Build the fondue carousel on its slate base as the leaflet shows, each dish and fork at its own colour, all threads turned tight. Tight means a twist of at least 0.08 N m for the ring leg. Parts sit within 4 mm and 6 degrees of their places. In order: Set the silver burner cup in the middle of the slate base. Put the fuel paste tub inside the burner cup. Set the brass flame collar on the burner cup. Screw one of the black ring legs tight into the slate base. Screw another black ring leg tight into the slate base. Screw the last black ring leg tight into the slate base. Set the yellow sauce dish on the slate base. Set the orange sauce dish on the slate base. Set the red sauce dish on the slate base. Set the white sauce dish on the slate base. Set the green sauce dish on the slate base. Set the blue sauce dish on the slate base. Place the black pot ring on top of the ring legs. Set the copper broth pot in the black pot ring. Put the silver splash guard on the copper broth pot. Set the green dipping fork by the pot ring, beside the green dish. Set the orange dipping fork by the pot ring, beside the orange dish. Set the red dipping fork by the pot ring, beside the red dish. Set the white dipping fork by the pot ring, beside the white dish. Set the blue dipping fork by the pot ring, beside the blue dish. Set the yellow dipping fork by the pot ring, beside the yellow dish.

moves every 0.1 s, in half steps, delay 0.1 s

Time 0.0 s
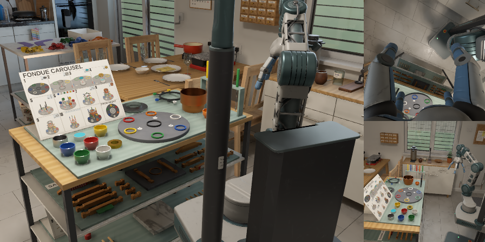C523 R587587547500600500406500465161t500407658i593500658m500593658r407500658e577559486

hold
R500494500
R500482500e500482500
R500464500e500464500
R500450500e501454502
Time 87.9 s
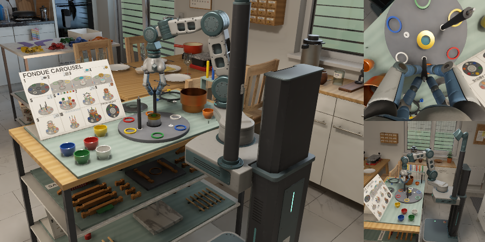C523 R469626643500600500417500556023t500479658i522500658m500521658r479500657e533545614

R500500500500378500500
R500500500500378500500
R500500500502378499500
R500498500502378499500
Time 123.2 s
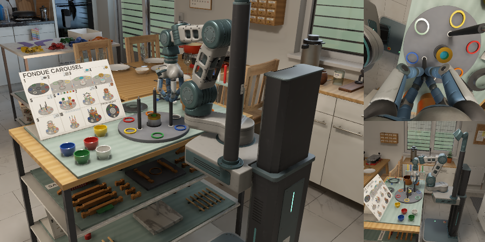C523 R488626620500600500485500599010t500486656i514500657m500514657r486500657e532547564

R500496500500620500500
R500496500500620500500
R500496500500622500500
R500496500500622500500
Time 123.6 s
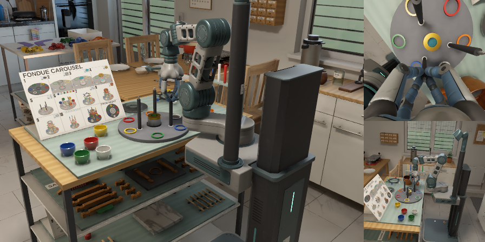C523 R488626620500600500566500575010t500486656i514500657m500514657r486500657e526546561

R500496500500622500500t500513493i478500487m500479487r522500487
R500496500500622500500t500505498i492500496m500492496r508500496
R500496500500614500500t500499500i501500500m500501500r499500500
R500496500500574500500t500497500i503500500m500503500r497500500
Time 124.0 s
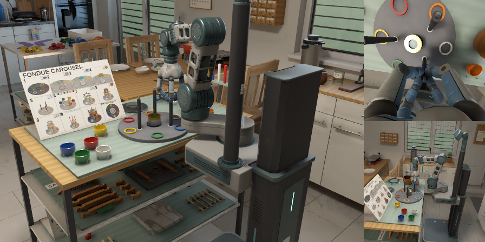C523 R488626620500600499600500498011t500485657i515500657m500515657r485500658e521545558

Rt500495500i505500500m500505500r495500500
hold
Rt500498500r496500500
R500502500500500500500t500499500i502500500m500502500
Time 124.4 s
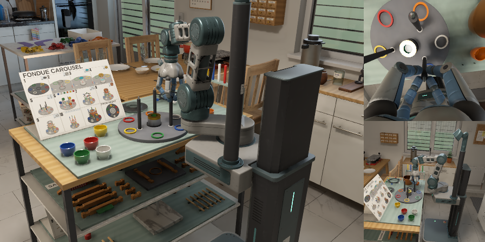C523 R488626620500600500597500476020t500480657i520500658m500520657r480500658e520545558

Rt500499500
R502500499i501500500
R502498499500472500500
R500500500500426500500
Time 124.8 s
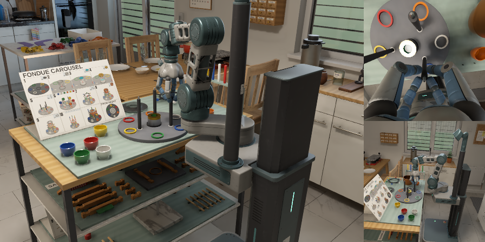C523 R488626620500600500597500478023t500479657i521500658m500521657r479500658e520545558

R500500500500390500500
R500500500500376500500
R500500500500374500500
R500500500500374500500
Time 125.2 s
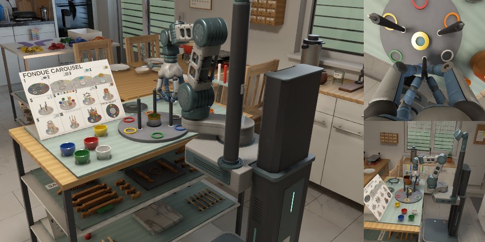C523 R488626620500600500586500552023t500479657i521500658m500521657r479500658e523545559

R501500502500376500500
R500500500500376500500
R500500500500374500500
R500500500500374500500
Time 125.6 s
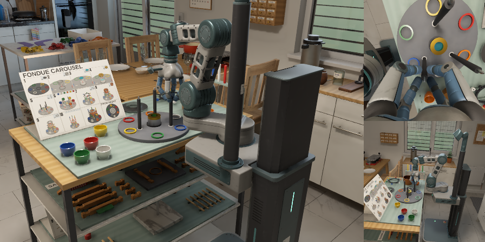C523 R488626620500600500513500599023t500479657i521500658m500521657r479500658e528547562

R501500502500376500500
R501500502500376500500
R500500500499374498500
R500500500499374498500
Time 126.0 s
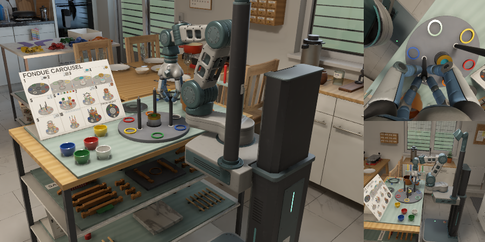C523 R488626620500600501431500572023t500479657i521500658m500521657r479500658e535548566

R500500500498376501500
R500500500498376501500
R502500499500374500500
R500500500500374500500
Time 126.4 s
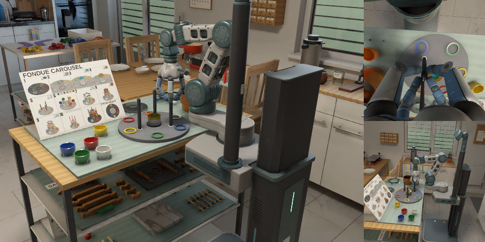C523 R488626620500600500400500491023t500479657i521500658m500521657r479500658e542548573

R500498500500376500500t500504501i495500500m500495500r506500500
R500498500500376500500e523498533
R500500500500402500500t500505500i495500500m500495500r506500500
R500500500500450500500t500506500i495500500m500495500r506500500
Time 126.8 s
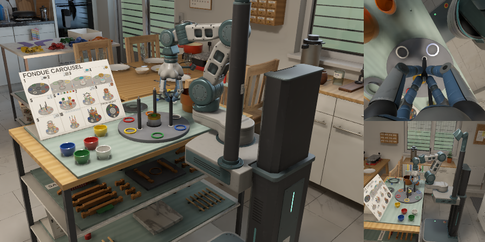C523 R488626620500600500444500417016t500482658i517500658m500517658r483500658e548548581

R500500500500486500500t500506500i495500500m500495500r502500500
Rt500504498i494500497m500494497r507500497
Rt500510493i483500490m500483490r518500489
R500502500500510500500t500517488i474500482m500473482r528500481
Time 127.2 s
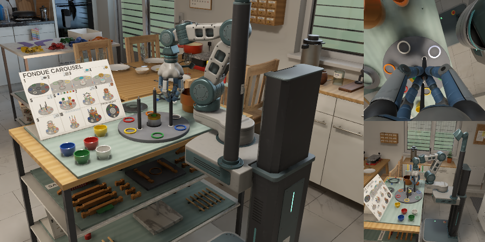C523 R488626620500600500455500411012t500485658i516500658m500516658r484500659e549548583

R500500500500550500500i475500484m500475484r526500483
R500498500500596500500t500516491i476500485m500476485r525500484
R500498500500620500500t500516491i475500484m500475484r526500483
R500498500500624500500t500518490i472500482m500472482r529500481
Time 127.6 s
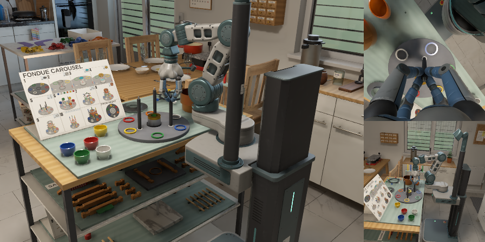C523 R488626620500600500421500439010t500486657i514500657m500514657r486500657e547548580

R500498500500626500500
R500498500500626500500
R500498500500626500500
R500498500500624500500e462496463
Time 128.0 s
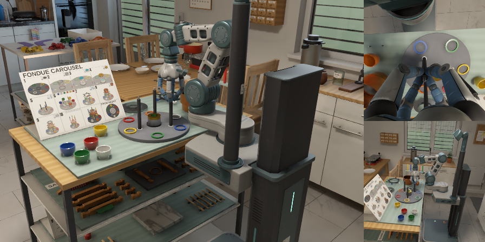C523 R488626620500600500403500524010t500486657i514500657m500514657r486500657e541548572

R500498500500624500500
R500498500500626500500
R500498500499626498500
R500498500499624498500
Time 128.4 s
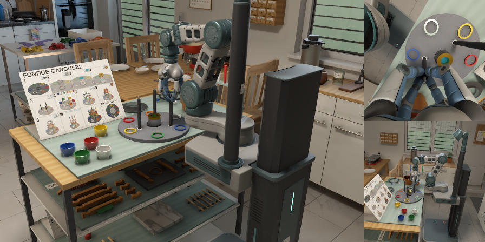C523 R488626620500600500459500591010t500486657i514500657m500514657r486500657e534548565

R500498500500624500500
R500498500500626500500
R500498500500626500500
R500498500500624500500
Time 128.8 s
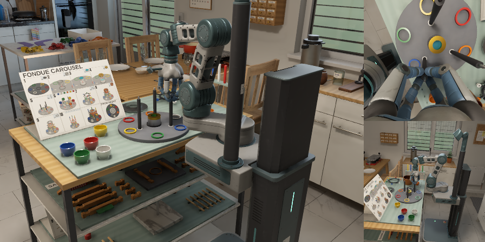C523 R488626620500600499545501589010t500486657i514500657m500514657r486500657e527546562

R500498500502624499500
R500498500502626499500
R500496500500626500500
R500496500500618500500
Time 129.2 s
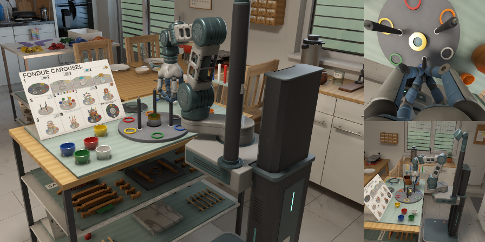C523 R488626620500600500598500521010t500486657i514500657m500514657r486500657e522545559

R500498500500576500500
hold
hold
R500498500500502500500
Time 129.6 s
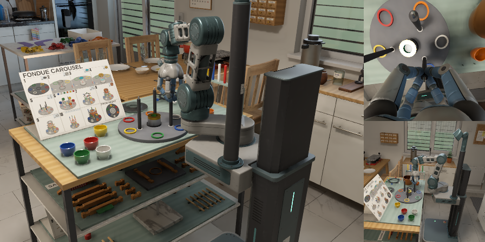C523 R488626620500600500597500477010t500486657i514500657m500514657r486500657e520544558

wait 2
R500496500t500509496i485500492m500485492r515500492
Rt500501500i501500500m500501500r501500500
Rt500498500i502500500m500502500r498500500
Rt500496500i504500500m500504500r496500500
Rt500494499i505500499m500505499r494500499
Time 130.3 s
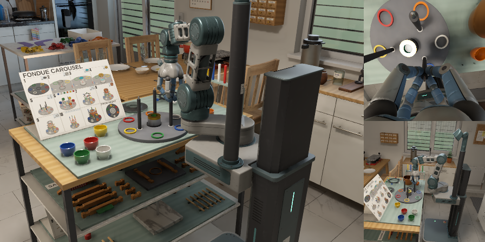C523 R488626620500600500597500477014t500484657i517500658m500517658r484500658e520544558

Rt500494500r494500499
Rt500497500i503500500m500503500r496500499
R500492500r499500500
R500480500
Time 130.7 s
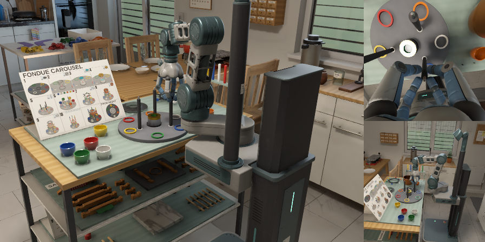C523 R488625620500600500597500476024t500478657i521500657m500521657r478500657e520544558

R497466499t500487500i513500500m500513500r487500500
R493452499t500475500i525500500m500525500r475500500
R473450495500492500500t500475500i525500500m500525500r475500500
R443456492500478500500
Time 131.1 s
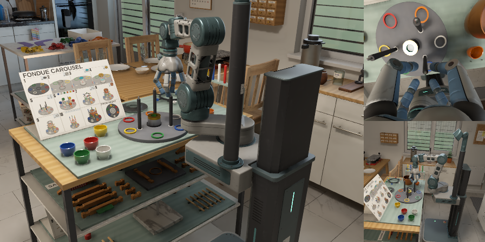C523 R487617620500600500597500477055t500462657i536500658m500536658r464500658e521545557

R412470489500460500500t500494500
R388486485500442500500
R378506482500432500500
R376524478497426499500
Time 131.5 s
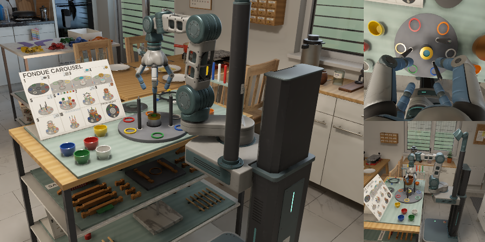C523 R468612617501600500600499509077t500452657i548500657m500548657r452500657e518543563

R379536475496426497500
R380544469496426493500
R383548466497432490500
R385552465497442490500
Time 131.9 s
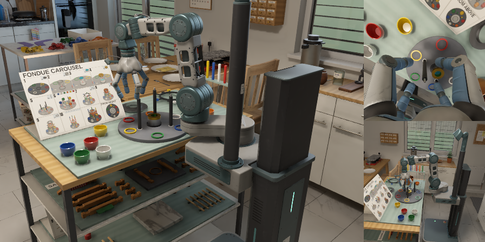C523 R443619611506600499582496557077t500452657i548500657m500548657r452500657e503543574

R389556468497462490500
R393564468499482489500
R406572472500494491500
R425578479501500493500
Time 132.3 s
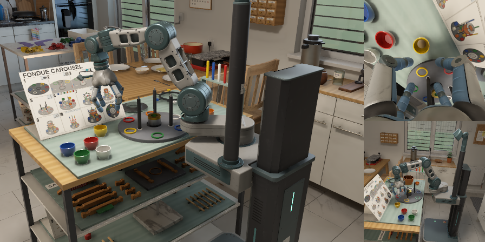C523 R421631604515599500566490575077t500452657i548500657m500548657r452500657e480552579

R452568488500502496500
R475554494
R488534499
R496520502
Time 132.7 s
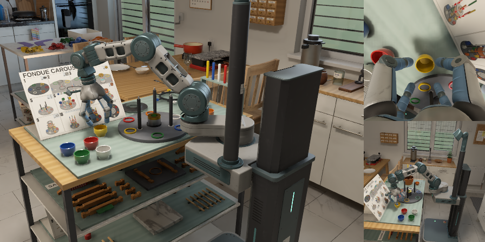C523 R412644601519598500566488575077t500452657i548500657m500548657r452500657e467562580

R499510503
hold
hold
hold
hold
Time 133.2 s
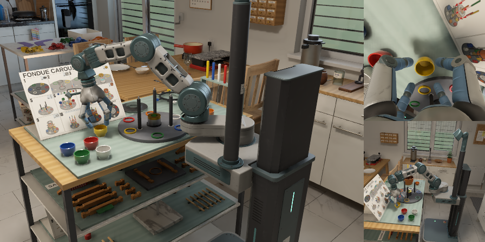C523 R412646601518598500566488574077t500452657i548500657m500548657r452500657e466563580

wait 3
R502508499
R502516499500498500500
R502530499
R501538502t500506500i494500500m500494500r506500500
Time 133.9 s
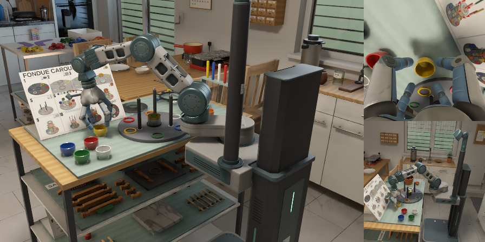C523 R412649601518598500565488575077t500452657i548500657m500548657r452500657e466563580

R501534502t500512500i488500500m500488500r512500500
R500524500t500512500i488500500m500488500r512500500
R500512500t500512500i488500500m500488500r512500500
Rt500512500i488500500m500488500r512500500
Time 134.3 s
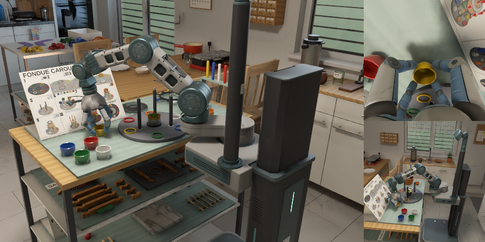C523 R412655601518598500565488575056t500463657i538500658m500538658r462500658e464565581

Rt500501500i499500500m500498500r501500500
Rt500504498i492500497m500491497r508500497
Rt500509495i485500493m500484493r515500493
Rt500512495i480500492m500480492r520500492
